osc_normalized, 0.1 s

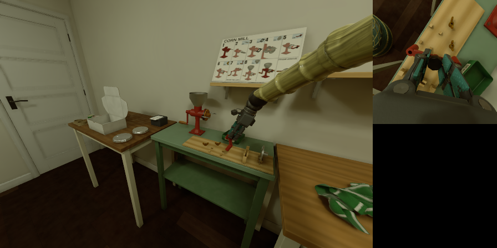R 800 -208 975, 12 36 -92, 98 -17 6, 29. Camera 143 7 1285, 93 7 -36, 8 -100 0

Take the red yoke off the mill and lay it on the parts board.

[-0.007, -0.017, -0.039, -0.141, 0.045, 0.010, 1.00]
